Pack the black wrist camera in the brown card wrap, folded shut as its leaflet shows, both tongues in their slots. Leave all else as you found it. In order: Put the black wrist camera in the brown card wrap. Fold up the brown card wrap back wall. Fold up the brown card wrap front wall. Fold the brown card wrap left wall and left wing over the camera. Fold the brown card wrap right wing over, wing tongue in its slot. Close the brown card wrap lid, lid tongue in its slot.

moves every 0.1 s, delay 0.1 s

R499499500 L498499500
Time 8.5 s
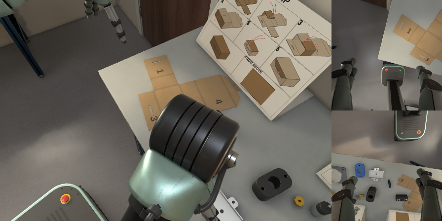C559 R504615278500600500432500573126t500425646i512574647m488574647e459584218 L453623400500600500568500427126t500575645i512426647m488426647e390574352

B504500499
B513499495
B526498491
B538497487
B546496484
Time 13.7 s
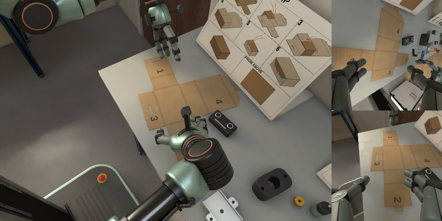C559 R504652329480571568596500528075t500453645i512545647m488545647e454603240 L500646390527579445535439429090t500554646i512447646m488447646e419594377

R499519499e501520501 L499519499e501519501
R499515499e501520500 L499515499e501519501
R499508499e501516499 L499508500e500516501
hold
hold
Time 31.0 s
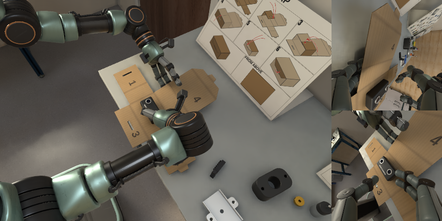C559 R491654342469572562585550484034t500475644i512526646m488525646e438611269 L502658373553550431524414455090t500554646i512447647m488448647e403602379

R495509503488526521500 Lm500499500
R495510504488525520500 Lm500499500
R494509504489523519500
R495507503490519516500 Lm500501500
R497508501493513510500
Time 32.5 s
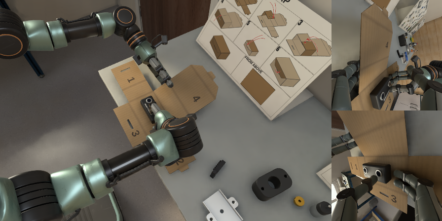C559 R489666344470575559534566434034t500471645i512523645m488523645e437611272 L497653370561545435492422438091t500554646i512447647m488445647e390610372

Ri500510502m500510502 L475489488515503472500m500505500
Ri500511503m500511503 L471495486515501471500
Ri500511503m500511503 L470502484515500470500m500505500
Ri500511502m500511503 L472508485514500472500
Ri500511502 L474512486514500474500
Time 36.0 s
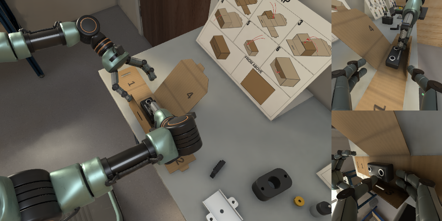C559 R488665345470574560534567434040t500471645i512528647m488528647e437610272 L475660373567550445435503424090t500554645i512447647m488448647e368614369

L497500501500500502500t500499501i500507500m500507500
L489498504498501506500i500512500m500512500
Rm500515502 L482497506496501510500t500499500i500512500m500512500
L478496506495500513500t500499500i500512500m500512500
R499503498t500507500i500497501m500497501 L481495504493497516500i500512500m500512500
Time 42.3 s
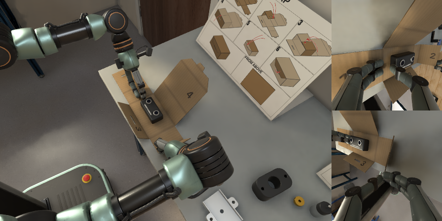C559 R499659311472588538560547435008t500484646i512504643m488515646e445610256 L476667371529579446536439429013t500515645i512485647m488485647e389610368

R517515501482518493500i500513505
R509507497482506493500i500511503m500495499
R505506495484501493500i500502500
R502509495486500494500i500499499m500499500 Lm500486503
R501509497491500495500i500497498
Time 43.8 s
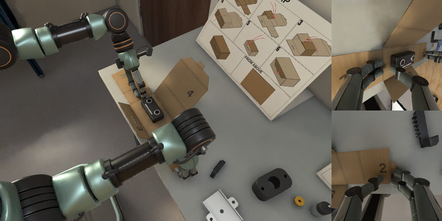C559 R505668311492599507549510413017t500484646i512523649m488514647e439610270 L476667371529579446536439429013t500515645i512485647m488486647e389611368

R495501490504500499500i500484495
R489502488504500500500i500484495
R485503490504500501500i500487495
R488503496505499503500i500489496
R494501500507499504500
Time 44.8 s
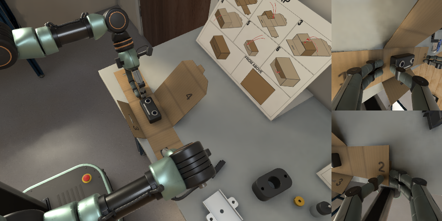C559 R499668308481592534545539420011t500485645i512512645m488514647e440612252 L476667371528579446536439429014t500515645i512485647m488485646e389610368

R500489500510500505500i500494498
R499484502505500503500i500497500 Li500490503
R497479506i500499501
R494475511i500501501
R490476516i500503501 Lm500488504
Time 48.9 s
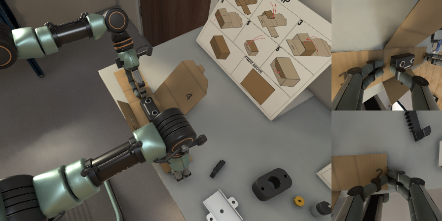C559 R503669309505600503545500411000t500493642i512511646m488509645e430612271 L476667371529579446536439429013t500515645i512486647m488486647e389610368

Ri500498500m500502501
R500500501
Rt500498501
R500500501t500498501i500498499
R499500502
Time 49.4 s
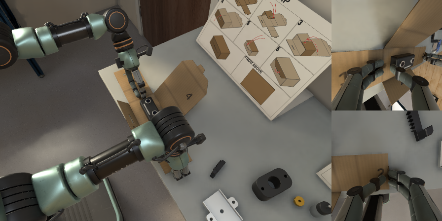C559 R503669310505600502545500411005t500489644i512512647m488511646e430612271 L476667371529579446536439429013t500515645i512486647m488486647e389610368

R499499502t500498501i500499499m500501500
R499499502
Li500489502
hold
R500500499t500498501
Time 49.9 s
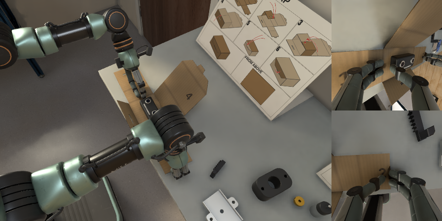C559 R502669310505600502545500411007t500488645i512513647m488512646e429612272 L476667371529579446536439429013t500515645i512486647m488486647e389610368

R501499497t500495501i500501500m500504501 Lm500486504
R502498496501500501500t500492501i500505500m500507501 Li500490503
R501496498503500503500t500488500i500511499m500512500
R501493501506500506500t500494500i500506500m500506500
R500490503508500508500t500493500i500508500m500507500
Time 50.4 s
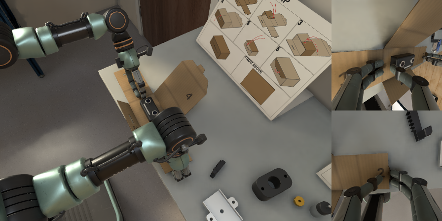C559 R503668310502600506545505411024t500479646i512519646m488520647e432612269 L476667371528579446536439429013t500515645i512485646m488486647e389610368

R498486504510500509500
R497483504511500508500m500504500
R497479505513500508500
R497474507515500508500
R495471510516500508500t500506500i500492500m500492500 Lm500486503
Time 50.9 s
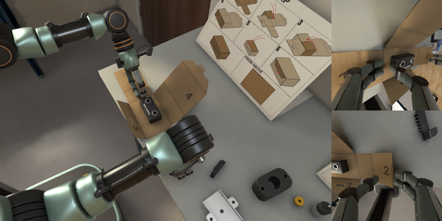C559 R501658313487595527543530415034t500474646i512525647m488525647e439612260 L476667371528579446536439429013t500515645i512485646m488486647e389610368

R492473514514500507500i500489500m500489500
R491478516511499506500t500506500i500494500m500495500
R492484517508499504500t500506500i500494500m500495500
R494491513505500503500t500503499i500497499m500498499
R497496507t500507497i500494498m500494498 Lm500486504
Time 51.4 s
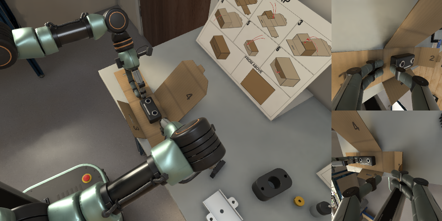C559 R497646321477586546539551423018t500482646i512516647m488517647e441611259 L476667371529579446536439429013t500515645i512485646m488486646e389610368

Rt500502500i500499500m500499500
Rt500505499i500496499m500497499
R500500499t500508497i500493498m500494498 Li500491504
R499502503t500499501i500501501m500501501
R496506512i500503501
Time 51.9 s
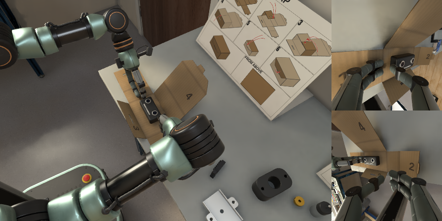C559 R496646322477585546539552424003t500490643i512510645m488511645e441611260 L476667371529579446536439429013t500515645i512485647m488485646e389610368

R492511521 L498504498
R490516528499500500500 L498497498
R490521528i500501500 L495491501500501501500
R491526522 L489488509502501502500i500494501m500490502
R493529513 L482486517504500502500i500502498m500496500
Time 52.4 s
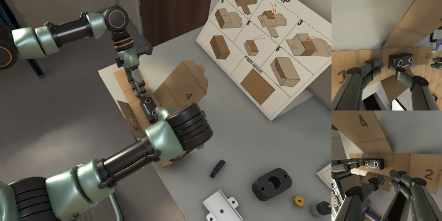C559 R493655335476586546538552423012t500485646i512514647m488514647e436611272 L475665372527580446536440429022t500515645i512478650m488475650e387611368

R496526504 L477484524506500503500i500507497m500509498
R498521500 L476486529506501503500i500507497m500512497
R500514499 L478493533504501502500i500505498
R500509499 L479501535502500501500m500506498
R499507500 L479505536
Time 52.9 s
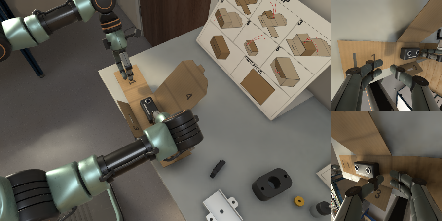C559 R492667337476586546539551423012t500485646i512514647m488514647e436611272 L464659388524585454538448424014t500515645i512484647m488484647e378611379

R499506500 L480506534i500501500
R499505499 L484505528
R499505499i500502501 L490504518
L496502508
R498504500i500504502m500505502
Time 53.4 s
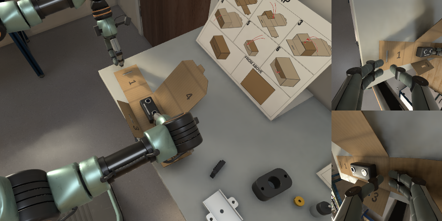C559 R492668337477586546539551423009t500485646i512511645m488511645e436611272 L455662402524586454538448424013t500515645i512485646m488485647e373609389

Ri500505502m500506502
Ri500506503
Ri500507503m500508503 L501503499
Ri500508503 L502511499500501501500
Ri500509503m500509503 L503515498
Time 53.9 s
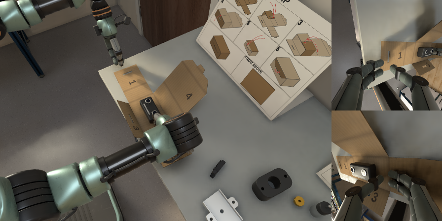C559 R492668337477586546539551423009t500485646i512511645m488511645e436611272 L456664402523586454538448424013t500515645i512486646m488485647e375609388

Rm500509503 L503512497
Ri500510504m500510504 L502507495
Rm500510504 L503502494
Ri500510504m500511504 L503500493
Ri500510503 L502498495
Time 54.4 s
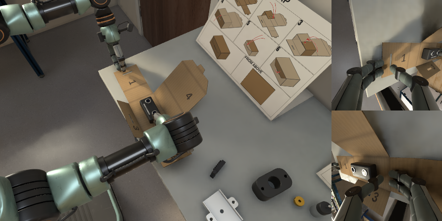C559 R492668337477586546539551423011t500485646i512513646m488512646e436611272 L457668401522586454538449423013t500515645i512485646m488486646e376609386

Ri500510503m500511503 L502495496
L501490496
Ri500511503 L502484495
Rm500512503 L503478493i500504499m500503499
L506473490m500504499
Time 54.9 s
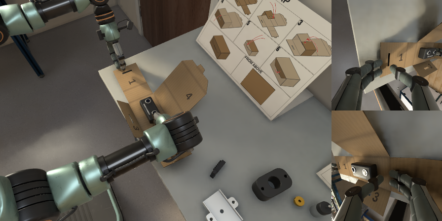C559 R492668337477586546539551423011t500485646i512513646m488513646e436611272 L457663400522586454539449423016t500515645i512482647m488483647e376609386

L508470484i500505499m500505499
Ri500511503 L511472479i500506499m500505499
L514475474m500505499
Ri500511504m500512504 L516480470i500505499m500504499
L517486467498500499500
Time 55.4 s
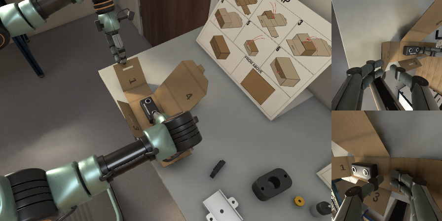C559 R491668337477586546539551423012t500485646i512514646m488514646e436611272 L462648391522586455538449423011t500515645i512488646m488488646e381611380

L516492467497500499500
L515498469496500499500i500498501m500498501
L511499479497500498500i500496501m500497501
L503496496498500499500i500495502m500496502
L494495515498500499500i500495501m500496501
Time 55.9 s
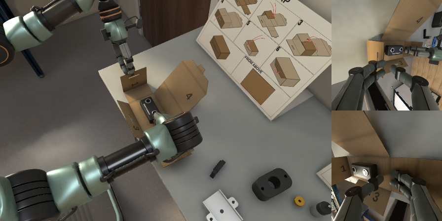C559 R492668337477586546539551424012t500485646i512514646m488513646e436611272 L469645377525583451537445425010t500515645i512489646m488489646e385611371

L484501533496500498500i500497501
Rm500513504 L478509543493500497500
Ri500512504 L477516545491500496500
Ri500512503m500513503 L480522539490500494500
Ri500512503m500513503 L487529525489500494500
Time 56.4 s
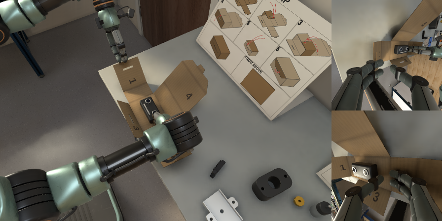C559 R492668337477586546539551423012t500485646i512514647m488514647e436611272 L460649396528576442534435432013t500515645i512485647m488486646e374607392

Ri500512503m500513503 L495533510489500494500
L504529492490500495500
L508519484494500497500
L505508490498499499500
L501501497
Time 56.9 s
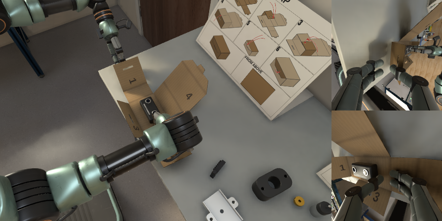C559 R492668337477586546539551423012t500485646i512514647m488514646e436611272 L460662397534562429528421445013t500515645i512485647m488485646e377607393

L499500499500500500500
Rm500514504
hold
L504501493501500500500
L510503480
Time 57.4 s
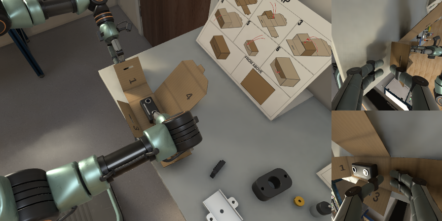C559 R492668337477586546539551423012t500485646i512514647m488514647e436611272 L459663396535562430528421445013t500515645i512485647m488485646e377607392

L515506469504500502500
L516507468509500505500
L514507473511500506500
L510508481512500506500
L507508486511500506500t500501500
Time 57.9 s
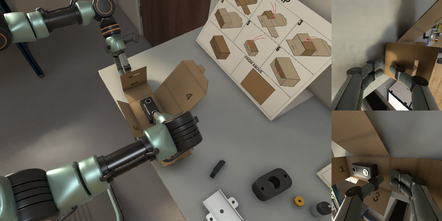C559 R492668337477586546539551424013t500485646i512515647m488514647e436611272 L466667382530573438533431435012t500514645i512485647m488485646e381611378

L505504490508500504500
R499507498 L503501493504500502500t500502500i500499500
L502499495t500502501
L501496496500500500500
L501493496
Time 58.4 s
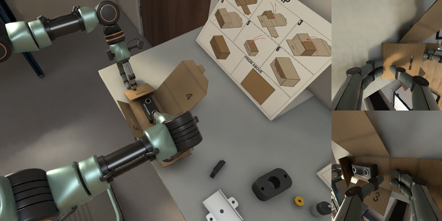C559 R492668337477586546539551423013t500485646i512515647m488514647e436611272 L468667379527580447536440428014t500516645i512484647m488484647e383611373

L502490496498500500500i500502500
L502488496496500498500m500502500
L502487495493500496500i500504499m500504499
L503487494489500495500
L504489493486500493500i500505499m500505499
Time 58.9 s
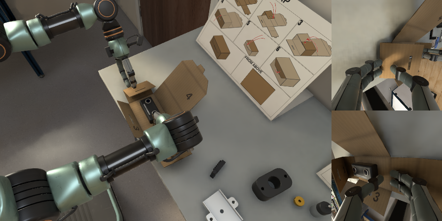C559 R492668337477586546539551423013t500485646i512515647m488514647e436611272 L468662378529576442534435432016t500516646i512483647m488483647e381611375

L504492492484501492500i500505499
L503494492483501492500t500502500i500501500m500500501
L503495493482500491500i500497501m500497501
L503496494485499492500t500504500i500493501m500492501
L504498492490499495500i500491501m500491501
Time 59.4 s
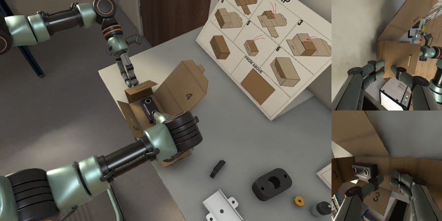C559 R492668337477586546539551423013t500485646i512515647m488514647e436611272 L470657375538551423523414454013t500518646i512488646m488488646e381610381

L505499490495500498500t500505500i500489501m500488501
L506499488500500500500i500487501m500487501
L505499490502500501500i500486502m500486502
Li500486503m500486503
Lm500498501
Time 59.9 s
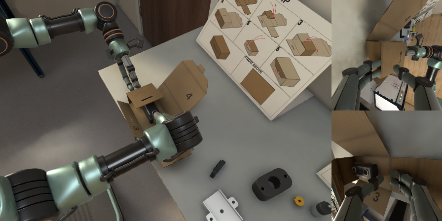C559 R492668337477586546539551424013t500485646i512515647m488514647e436611272 L472656370540547421521412458031t500523646i512475646m488475646e382611378

L501499500500500500500i500498501m500504500
Li500504500
L501499498502500501500t500503499i500503499m500502499
L502498495505500503500
L504498493509500505500t500505500i500498500m500497500
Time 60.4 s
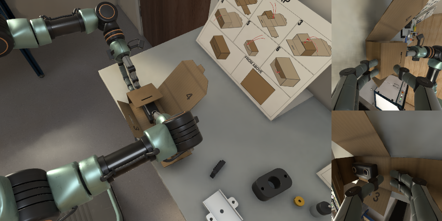C559 R492668337477586546539551423013t500485646i512515647m488514647e436611272 L473656370539550422522413456033t500525645i512474647m488475647e382611377

L504499492513500506500i500498500m500497500
L503502493515500508500
L503508495516500509500
L503512496514500507500
L501514498509500504500
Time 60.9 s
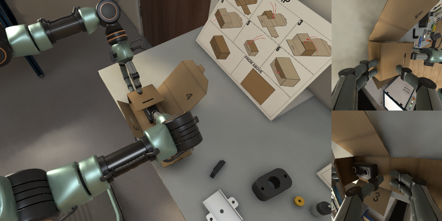C559 R492668337477586546539551424013t500485646i512515647m488514647e436611272 L474658367531572438533431436040t500529646i512472647m488472647e386611367

L500515500505500503500
L500515499
R499500498 L500512499
R499487498
R499477498
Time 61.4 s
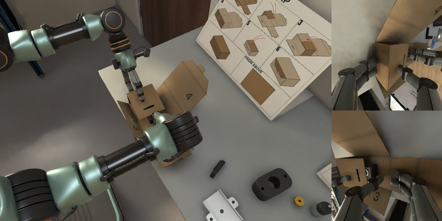C559 R491667337477586546539551423018t500485646i512520648m488519649e436611272 L474664367529576442534435432044t500533646i512472647m488472647e387611366

R500473498500500500500i500497499m500499499
R502476492499500499500i500491498m500490497 Lt500494499
R505478483496500498500i500490497m500489497
R509482474494500498500m500492498 Lt500493499
R512486468492500497500
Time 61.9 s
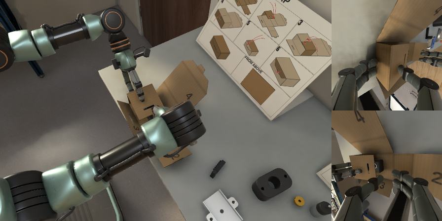C559 R493654332479588542540547421015t500485646i512516647m488518648e436611270 L474664367529576442534435432044t500532645i512472647m488472647e386611366

R514492465491500495500 Lt500492500
R515497464490500494500
R515500467489500495500 Lt500492500
R513502473490500496500 Lt500492499
R509503482493500497500 Lt500491499
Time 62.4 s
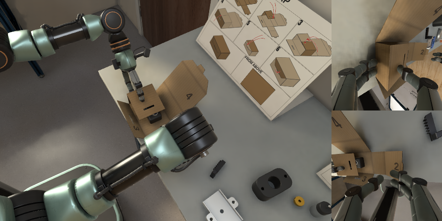C559 R501652313487596526543529414013t500485646i512515647m488515647e439611262 L474664367529576442534435432042t500531646i512472647m488472647e386611366

R504501492
Lt500491499
hold
R500500501 L499506500t500491499
Lt500490499
hold
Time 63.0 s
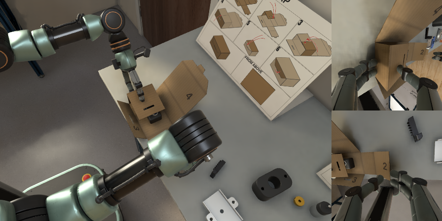C559 R502652310489597522543524413013t500485646i512515647m488515647e440611261 L474664367529576442534435432042t500530646i512472647m488472647e387611366

R500505500499499499500
R502516500 Lt500490499
R502523500498499499500
R501524500497500498500
R500520500496500497500 Lt500489498
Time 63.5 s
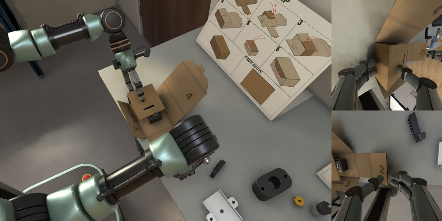C559 R503661309490598519545521413013t500485646i512515647m488515647e439612263 L475664367529576442534435432041t500530646i512472647m488472647e387611366

R499515500494500497500
R499512500493500496500
R500510500494500495500
R499508499494500494500
R499507500493500492500
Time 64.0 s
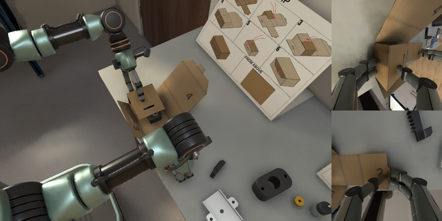C559 R503668309498600507546507411013t500485646i512515647m488515647e434612268 L475664367529576442534435432041t500530646i512472647m488472647e387611366

R498504502494501493500 Lt500489498
R498502503
R498501504i500499500
R498500504t500499500
R498500504
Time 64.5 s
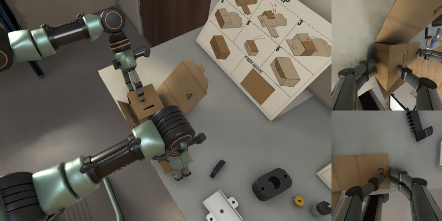C559 R502669310504600502545500411013t500486645i512515647m488515647e430612272 L475664367529576442534435432041t500529645i512472647m488472647e387611366

R499500503
R499500502
Ri500498499 Lt500489498
hold
Ri500497499
